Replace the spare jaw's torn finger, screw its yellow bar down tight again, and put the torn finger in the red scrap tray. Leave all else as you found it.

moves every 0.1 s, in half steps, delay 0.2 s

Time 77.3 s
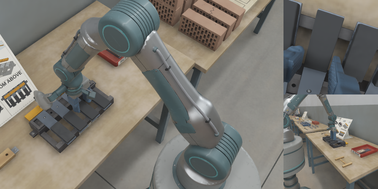C556 R453757409499600501439500421045e503617376

R461494527494428500500
R458498528493422498500
R458498528493420498500
R458498528494418500500
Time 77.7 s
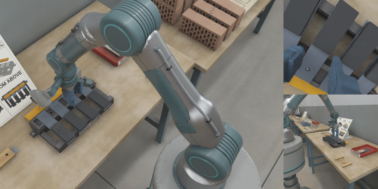C556 R447754414501600497476497403045e500621379

R458498530494418500500
R458498530494420500500
R458498530494422500500
R460498527494424500500
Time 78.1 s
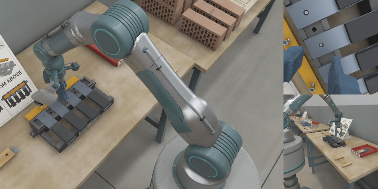C556 R437754420505600494534492406045e494629383

R469510523494436502500
R481532513496460501500
R493546506500482500500
R498546501
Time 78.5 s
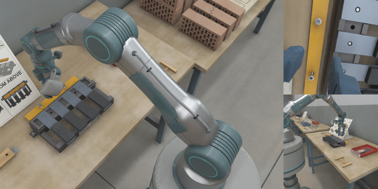C556 R430754425508599492572489431045e490636385

R500532500
hold
R502500499501500502500
hold
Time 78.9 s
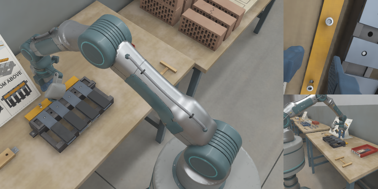C556 R429764426509599493577488438045e487643387

hold
R499518498
R499540498500498500500
R500544500
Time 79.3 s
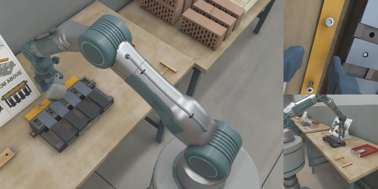C556 R429764426509599493577489438045e487643387

R499530502
R500514500
hold
hold
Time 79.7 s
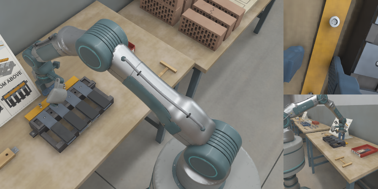C556 R428772426509599493578488438045e485648389

R502498499500500500460
R502498499500500500460
R502498499500500500460
R501498498500500500460
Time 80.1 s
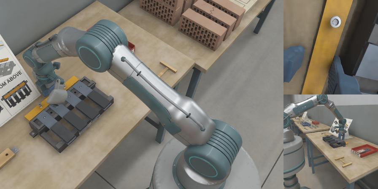C556 R428773426509599493578489438042e485648389

hold
R501498498500500500500
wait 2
R501480498
R501462498
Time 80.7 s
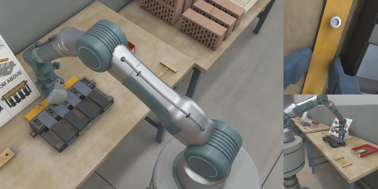C556 R428773426509599493578489438032e485649389

R500434500
R502414499
R509416494
R517434485
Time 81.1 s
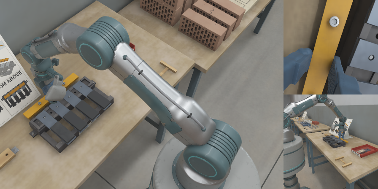C556 R428762426509599493578488438032e487642387

R537460470
R555478457500502500500
R558494454
R544502464
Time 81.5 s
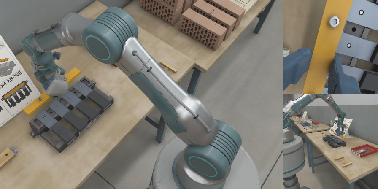C556 R435754421509599493577489438032e493631383

R524512479
R510518491
R503512497
hold
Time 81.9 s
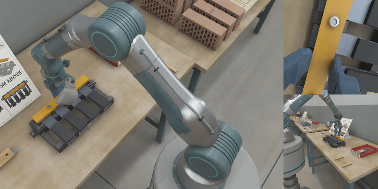C556 R441757416509599493577489437032e495628381

R502492499
hold
hold
hold
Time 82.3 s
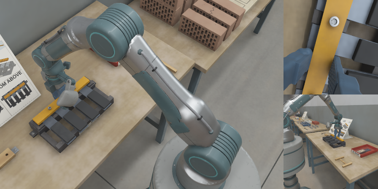C556 R441759416509599493577488437032e494629382

hold
R502492501
hold
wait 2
R499498498
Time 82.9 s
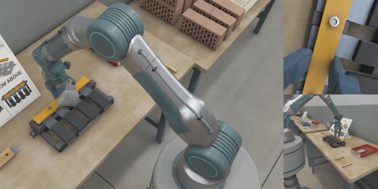C556 R442759416509599493577488437032e494629382

R501502498
R502504499
R502502499
R502502499
R502502499
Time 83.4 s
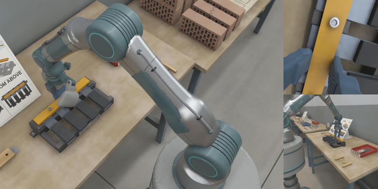C556 R441760416509599493577488437032e493630382

hold
hold
R502500499500500500510
R501500498500500500508
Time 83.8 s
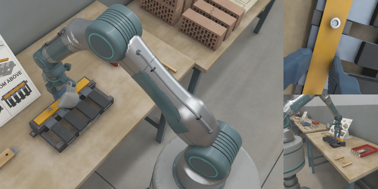C556 R441761416509599493577489437032e493631383

hold
hold
R502500499
hold
R504488499
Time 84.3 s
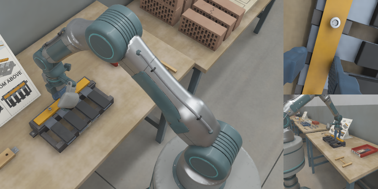C556 R441762416509599493577489437040e493631383

R503466497
R506454498500510500500
R507456502502524499500
R511470510504546499500
R512486515506570500500
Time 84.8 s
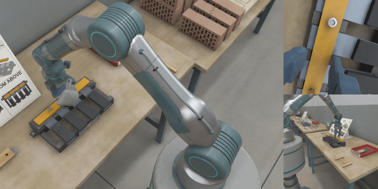C556 R442755416508599493574489434040e496627381

R517496518508586500500
R518498520508590500500
R518498520509590502500
R518498520509590502500
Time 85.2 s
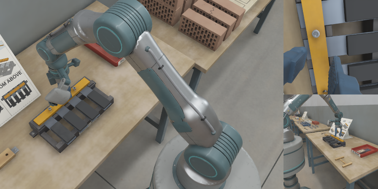C556 R444753419506600493539492408040e499625382

R518498520509588502500
R515496519509586502500
R514498515506574500500
R511498512504554501500
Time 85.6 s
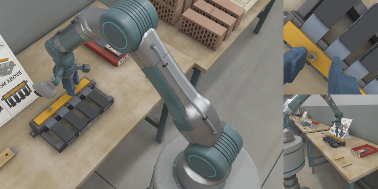C556 R448753423501600497476497403040e502623383

R508498508504532501500
R505496503502514499500
hold
R499498498500500500500
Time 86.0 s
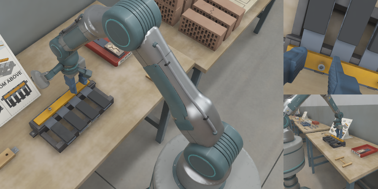C556 R450753426500600500437500422040e503622384

hold
R499508498
R499526498
R503530503
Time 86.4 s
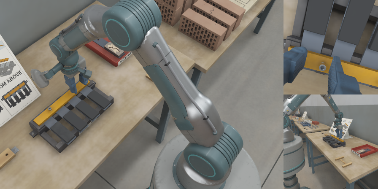C556 R450753426500600500437500422040e503622384

R512516513
R501500529
R474496544
R460496544
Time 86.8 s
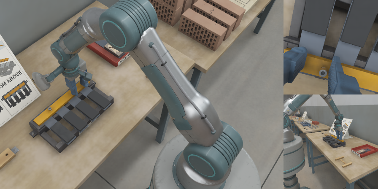C556 R450758428500600500437500422040e501625386

R464496522
R496496486
R534496458
R550496462
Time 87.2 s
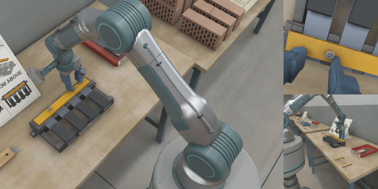C556 R443758433500600499437500422040e499630389

R539496490
R506498523
R470498545
R456498547
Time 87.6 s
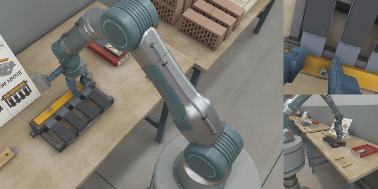C556 R450758427500600500437500422040e502624386

R466498521
R498498486
R533496458
R546494463
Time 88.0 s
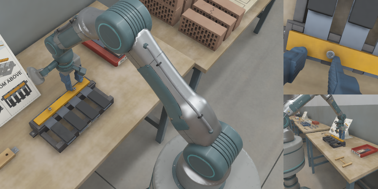C556 R443758433501600499437500422040e499629388

R539496490
R508500523
R472500544
R458500546
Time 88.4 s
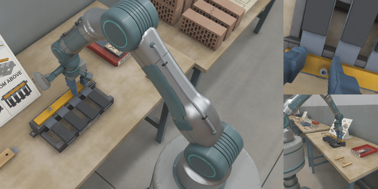C556 R450758427500600500437500422040e502625386

R464498522
R497498488
R533496458
R548496463
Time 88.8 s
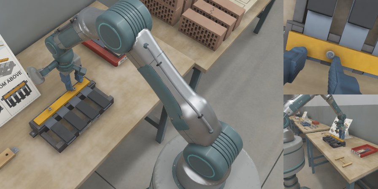C556 R444758433500600499437500422040e499629389

R539496490
R506500523
R471500547
R456498547
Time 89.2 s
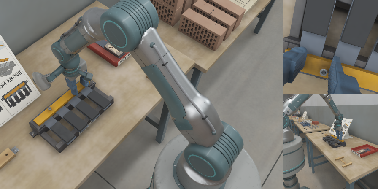C556 R450758427500600500437500422040e502625386

R466498521
R498498486
R533496458
R548494463
